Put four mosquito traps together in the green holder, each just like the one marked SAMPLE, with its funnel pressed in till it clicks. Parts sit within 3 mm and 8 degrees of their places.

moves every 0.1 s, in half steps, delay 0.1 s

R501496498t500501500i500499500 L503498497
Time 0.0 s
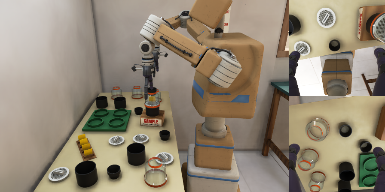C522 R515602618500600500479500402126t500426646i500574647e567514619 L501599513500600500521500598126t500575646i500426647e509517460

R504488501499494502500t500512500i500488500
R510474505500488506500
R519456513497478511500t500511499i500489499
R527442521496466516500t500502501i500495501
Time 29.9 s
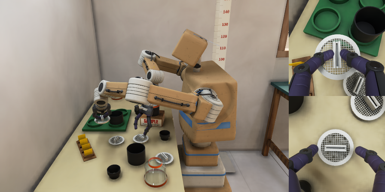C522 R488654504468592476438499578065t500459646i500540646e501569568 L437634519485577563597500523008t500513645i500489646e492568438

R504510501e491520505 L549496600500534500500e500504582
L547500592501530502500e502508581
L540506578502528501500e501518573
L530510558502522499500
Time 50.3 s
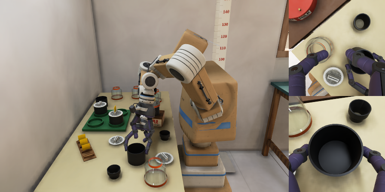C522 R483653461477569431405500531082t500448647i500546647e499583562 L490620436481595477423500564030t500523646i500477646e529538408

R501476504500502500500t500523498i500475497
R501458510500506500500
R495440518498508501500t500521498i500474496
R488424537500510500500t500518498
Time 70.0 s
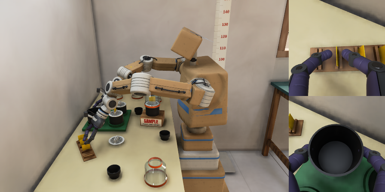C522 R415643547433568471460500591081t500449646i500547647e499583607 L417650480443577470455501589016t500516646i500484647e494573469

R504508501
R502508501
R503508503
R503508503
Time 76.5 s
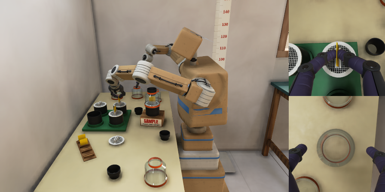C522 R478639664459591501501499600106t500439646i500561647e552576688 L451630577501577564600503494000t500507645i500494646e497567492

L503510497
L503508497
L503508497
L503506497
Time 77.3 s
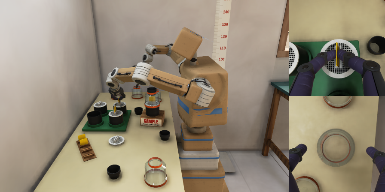C522 R478639664459591501501499600106t500439646i500561647e552576688 L450634577501577564600503494000t500507645i500494646e496569492

R502506499 L504498499t500495498i500508497
R502516499498500501500 Lt500501500i500499500
R501530498 L503496497t500502500i500498500
R502540499 L503494497t500504500i500496500
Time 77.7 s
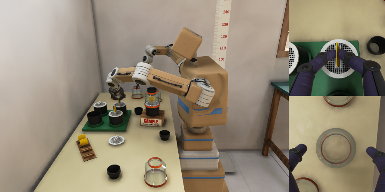C522 R478643664459591500501500600106t500439646i500561647e553578689 L451634577501577564600503494000t500509645i500493647e496569492

R501544498 L501488498t500508500i500491500
R503542497t500507500i500495500 L503478497500498500500t500508500
R504524499t500513500i500489500 L503464491498492499500t500504500i500494500
R504506499i500489500 L504456478493486496500
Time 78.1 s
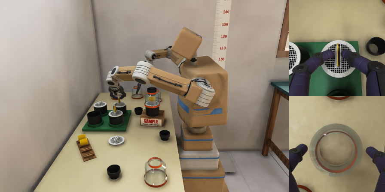C522 R478652664459591500501500600096t500445646i500557647e552581689 L450630576500577563600502497015t500517645i500485646e497566492

Ri500489500 L506458446486474490500
R501494498t500493500i500499500 L507466414483462486500
Rt500500501i500490501 L506478398483456486500t500500501
R501492498t500509501i500481500 L507488393481456487500t500507501i500493500e527454450
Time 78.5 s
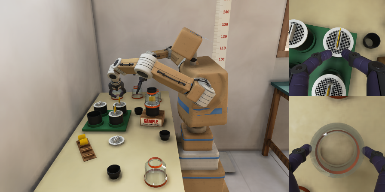C522 R478652664459591500501500600090t500445646i500551647e552581689 L451623560492584554597495523015t500516646i500484646e501555482

R501488498t500519499i500471497 L507496391482454489500t500519500i500481500
R501478496i500474497 L507500393484452490500t500524500i500476500
R497464484t500520499i500473496 L507508391485448492500
R493452469 L506516396486450494500
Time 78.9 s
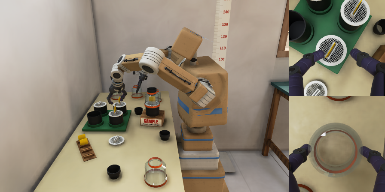C522 R477648663459591500501500600084t500447646i500548647e552579689 L452624537481590539582493556058t500538646i500464647e507548470

R486442448 L506526396489448497500e510502451
R480438429e449438463 L507534400491448499500e503514449
R477440419e444432454 L506546404492450500500e496526451
R476442413 L506556410492452502500e492532459
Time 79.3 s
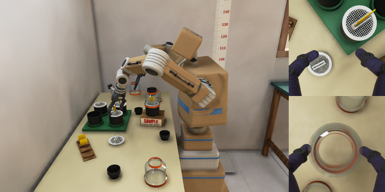C522 R473635649459591500501500600084t500447646i500548647e542567682 L453632515470592524554496584065t500541646i500460646e509550457

R476448413e447438441 L505570427495456504500e487534472
R476452413e452436433 L505580442497462505500e477546480
R475454409e453444429 L505576463497472505500e473554485
R474456408e452456425 L504564480499480504500
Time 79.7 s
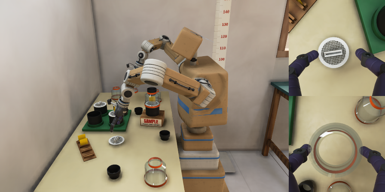C522 R468625630459591501501500600084t500447646i500548647e532554668 L453648502462592512529499596065t500541646i500460646e505559451

R472458408e455462422 L503544491499488502500
R475460409 L503524497499494502500e486524502
R474460408 L504510499
R473464406
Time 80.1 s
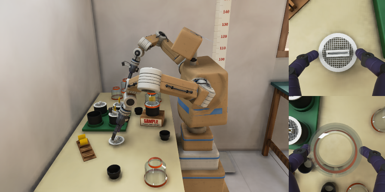C522 R461617610460591500501500600084t500447646i500548647e524546650 L454655500460591509523500597065t500541646i500460646e503565451

R473470406e473478404 L502498499
R473472406e482478399
R474478408e482490401
R474490408
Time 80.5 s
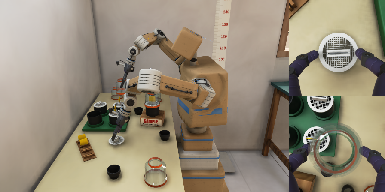C522 R455612589460592501501500600084t500447646i500548647e520542629 L454655500460591509523500597065t500541646i500460646e503565451

R478524427
R486552454
R496560480
R501552496
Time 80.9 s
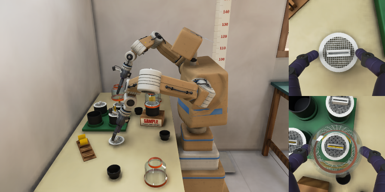C522 R451621577460591501501500600084t500447646i500548647e514547619 L453656500460591509523500597065t500541646i500460646e503565451

R502536501
R503520503
hold
hold
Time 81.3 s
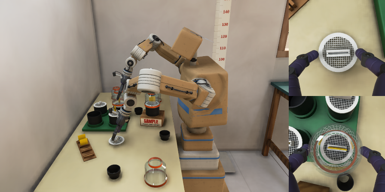C522 R451627577459591500501500600084t500447646i500548647e512550619 L453655500460591509523500597065t500541646i500460646e503565451

hold
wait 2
R504498505 L502498506
hold
L501496504
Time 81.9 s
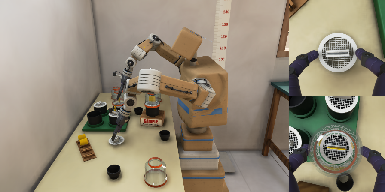C522 R452627578459591500501500600084t500447646i500548647e512550620 L453656501460591509523500597065t500541646i500460646e502565452

hold
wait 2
R503500503
R501502504
R501506504
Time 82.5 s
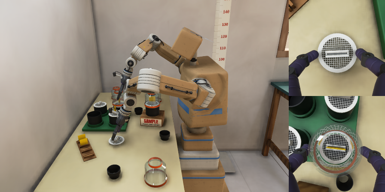C522 R451627578459591500501500600084t500447646i500548647e512550620 L453655501460591509523500597065t500541646i500460646e502565452

R502508501
R502508501
R502508501
R502510501
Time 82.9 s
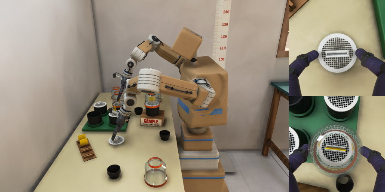C522 R451630578459591500501500600084t500447646i500548647e511551620 L453655501460591509523500597065t500541646i500460646e502565452

R503508503
R503506503
hold
hold
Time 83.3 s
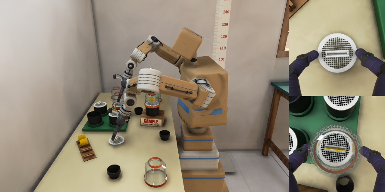C522 R451631578459591500501500600084t500447646i500548647e510552621 L453655501460591509523500597065t500541646i500460646e502565452

Rt500513500i500482499 L502508501
Rt500503500i500496500 L504518499500498500500
R502498501t500498500i500501500 L504522499
R502496501t500496500i500503500 L502520501t500494500i500506500
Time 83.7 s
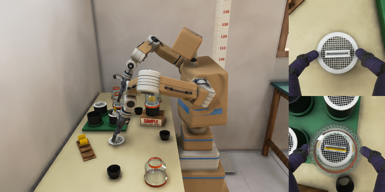C522 R451631578459591500501500600087t500446646i500549647e510552621 L454659500460591509522500598065t500541646i500460646e501567452

R502488501t500494500i500507500 L502512501t500488500i500512500
R502478501t500490500i500513500 L502504501t500488500i500512500
R506458505t500494500i500510500 L502498501t500488500i500512500
R512442513499500498500t500498500 L502496501t500499500i500502500
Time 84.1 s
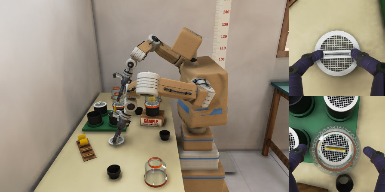C522 R452627578459591500501500600107t500437646i500560647e512549621 L453661501460591509522500597044t500530646i500470647e501568452

R529438539501502496500 Lt500495498i500508498
R544442568500502494500 L502494501t500490496i500516495
R556462588500502494500 L502486501500498500500t500488496i500518495
R562482594500502494500e543482585 L502476499500496500500t500486497i500520495
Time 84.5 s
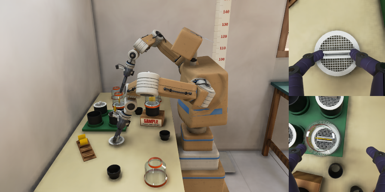C522 R458616588462592500501500600107t500438646i500561647e517544628 L454661501460591509522500598042t500529646i500471646e501568452

R565496597500502492500e547488586 L503462489500490500500t500486497
R565504595500502492500 L503450474500482500500
R565510595501504491500 L503444447500474500500
R561516592 L501444422500470500500
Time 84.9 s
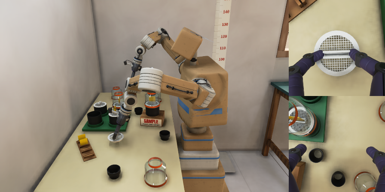C522 R473616612466594501503500600107t500438646i500561647e530542653 L454650494459591504509500600041t500529646i500471646e505562448

R552516576500502494500 L503450407499468498500
R541514561500502494500 L504458403498468499500e535498450
R527510542 L503464399498470501500
R518506524503502495500 L503470399498470501500
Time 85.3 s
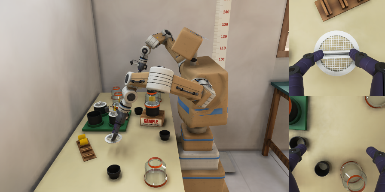C522 R481620624469595501504500600107t500438646i500561647e537546664 L454642476460591496489500599041t500529646i500471646e512560440

R509500510 L502476411500474500500
L503482426499478498500e523498478
R502498501500500500500 L502488453498484499500e511492495
L501490477498488501500
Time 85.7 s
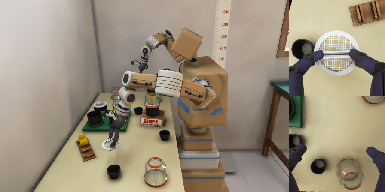C522 R483620627471596502505499600107t500438646i500561647e538547666 L455638457462592488470499595041t500529646i500471646e520561431

L501494491498492501500
hold
hold
hold
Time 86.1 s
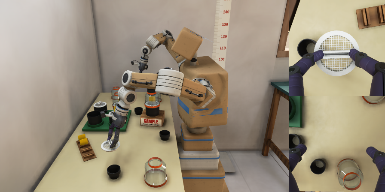C522 R483620627471596502505499600107t500438646i500561647e538547666 L454637456462591486467500594041t500529646i500471646e520560431

hold
R502494499 L502494501
R502486499e492498502 L502486501e495502497
R504474501e485494507 L502472501e494498494
R504462501e483486507 L502462499e492488494
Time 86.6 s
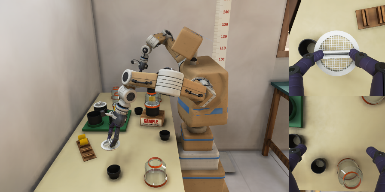C522 R483617627471596502505500600107t500438646i500561647e537546667 L455634456462591487467500594041t500529646i500471646e520560430

R502454499e484478503 L502454499e495478497
R500446500e487474500 L502446501e496474499
R502452501e491472499 L502452501e496474499
R502460501e494468500 L502458501e496474501
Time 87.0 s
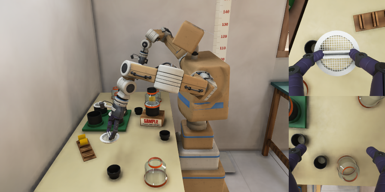C522 R483607627471596502505500600107t500438646i500561647e535541667 L455624456462591487467500594041t500529646i500471646e519555430

R502460499e495464497 L502458501e496472501
R502456499e497462497 L502458501e496470501
R502460499e498462499 L502460499e496472501
R502460499e499460498 L502458499e496468501
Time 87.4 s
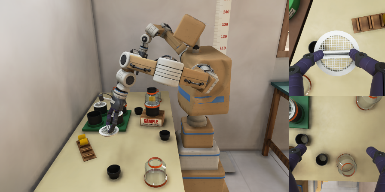C522 R483598627471596502505500600107t500438646i500561647e535532667 L455615456462591486467500594041t500529646i500471646e519548430

R502458501e499462498 L502458501e499464502
R502460501e498464499 L502460501e499464502
R502460499e498462499 L502460501e499464502
R502460499e498460499 L502458501e499462502
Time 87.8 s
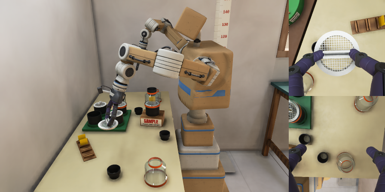C522 R483590627471596502505500600107t500438646i500561647e535524667 L455607456462591487467500594041t500529646i500471646e519540430

R504456501e499460498 L502456501e499460502
R504458501e498462499 L502458499e499462502
R502458499e498460499 L502456499e499462502
R502460499e498460499 L502458501e499462502
